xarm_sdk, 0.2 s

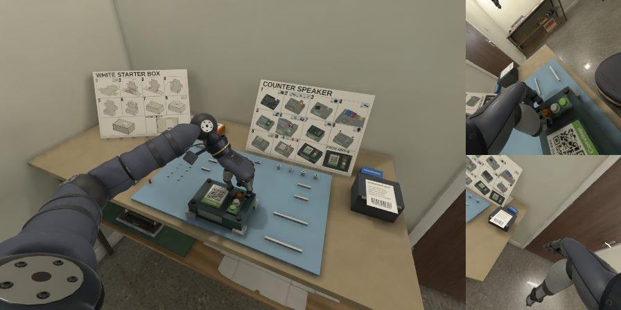R 500 -304 312, 0 0 -100, 100 0 0, 96, tips 15 -12 123, 21 106 124, 4 106 125, -13 107 122, -28 104 102. L 504 273 82, 0 -3 -100, -16 99 -3, 11, tips 15 -28 124, 15 -66 125, 6 -43 67, -10 -41 59, -22 -41 54. Base. Head 33 37. Camera 123 47 559, 67 43 -60, 54 -84 0
right.set_servo_cartesian([500.1, -304.5, 311.9, -180.0, 0.0, 90.0])
right.set_gripper_position(850)
right.move_thumb(14.9, -12.0, 123.1)
right.move_index(21.1, 105.6, 124.2)
right.move_middle(3.9, 106.3, 125.3)
right.move_ring(-12.5, 106.7, 121.6)
right.move_little(-28.1, 104.4, 102.2)
left.set_servo_cartesian([504.3, 273.0, 81.9, -178.4, -0.2, -170.9])
left.set_gripper_position(101)
left.move_thumb(14.7, -27.9, 124.5)
left.move_index(15.2, -65.7, 125.3)
left.move_middle(6.5, -42.8, 66.9)
left.move_ring(-9.8, -41.0, 59.5)
left.move_little(-21.8, -40.8, 53.9)
base.move(0.0, 0.0, 0.0)
head.move(33.0, 37.0)

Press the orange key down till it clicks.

right.set_servo_cartesian([500.1, -304.5, 311.8, -180.0, 0.0, 90.0])
left.set_servo_cartesian([504.2, 273.4, 84.4, -178.4, -0.2, -170.9])
left.set_gripper_position(106)
left.move_thumb(14.8, -28.0, 124.5)
left.move_index(14.6, -65.9, 125.2)
left.move_middle(6.5, -43.1, 73.0)
left.move_ring(-9.8, -40.2, 63.6)
left.move_little(-20.7, -39.5, 57.8)
head.move(32.8, 37.0)
